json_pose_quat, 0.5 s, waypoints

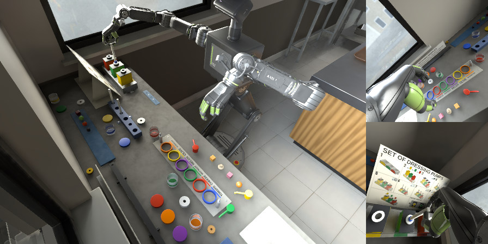R 517 -572 257, 5 3 -100, 96 -28 4, 1, tips 18 35 106, 18 56 109, 7 45 63, -10 43 56, -22 42 51. L 425 327 348, -1 0 -100, -100 0 1, 58, tips 15 -11 124, 24 -83 125, 7 -83 125, -10 -40 66, -22 -39 60. Base. Camera 872 785 962, -38 -57 -73, -83 55 1
{"right": {"position": [0.517, -0.572, 0.257], "rotation": [0.002, 0.800, 0.599, 0.031], "gripper": 0.001, "thumb": [0.018, 0.035, 0.106], "index": [0.018, 0.056, 0.109], "middle": [0.007, 0.045, 0.063], "ring": [-0.010, 0.043, 0.056], "little": [-0.022, 0.042, 0.051]}, "left": {"position": [0.425, 0.327, 0.348], "rotation": [0.002, 0.707, -0.707, -0.005], "gripper": 0.058, "thumb": [0.015, -0.011, 0.124], "index": [0.024, -0.083, 0.125], "middle": [0.007, -0.083, 0.125], "ring": [-0.010, -0.040, 0.066], "little": [-0.022, -0.039, 0.060]}, "base": [0.000, 0.000, 0.000]}

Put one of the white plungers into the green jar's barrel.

{"right": {"position": [0.517, -0.572, 0.249], "gripper": 0.000, "thumb": [0.021, 0.056, 0.093], "index": [0.024, 0.034, 0.092], "little": [-0.022, 0.042, 0.050]}, "left": {"position": [0.424, 0.328, 0.347], "rotation": [0.003, 0.707, -0.707, -0.005], "middle": [0.007, -0.082, 0.125], "little": [-0.021, -0.039, 0.060]}}
